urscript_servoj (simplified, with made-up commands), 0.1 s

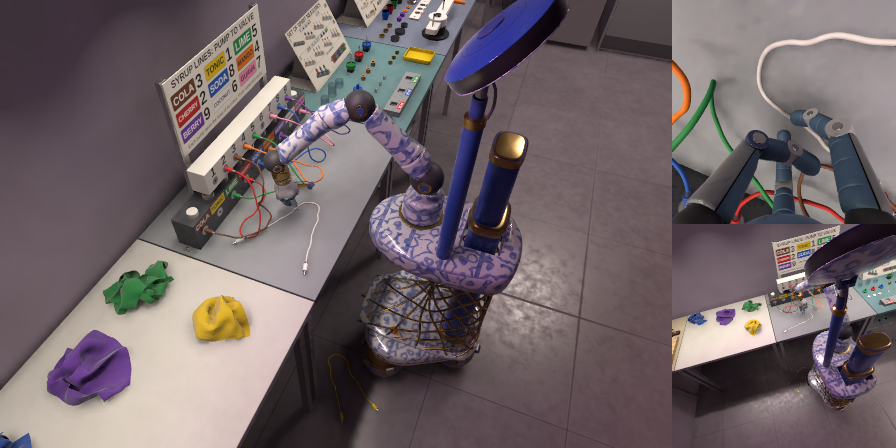R joints -6 38 22 94 -27 63 -34, 503 121 886, -7 -25 -97, 27 93 -26, 26, tips 0 28 103, 15 9 146, -15 9 147. Torso joints 497. Base. Camera -143 1226 2169, 27 -62 -74, -92 -39 -1
servoj([-0.1040, 0.6554, 0.3817, 1.6485, -0.4788, 1.1082, -0.5884])
rq_move(209)
set_thumb([0.000, 0.028, 0.103])
set_index([0.015, 0.009, 0.146])
set_middle([-0.015, 0.009, 0.147])
set_torso([0.497])
set_base([0.000, 0.000, 0.0000])

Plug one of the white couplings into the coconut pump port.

servoj([-0.0977, 0.6618, 0.3681, 1.6683, -0.4776, 1.0884, -0.5627])
rq_move(208)
set_thumb([0.000, 0.029, 0.103])
set_index([0.015, 0.009, 0.147])
set_base([0.000, 0.000, -0.0001])
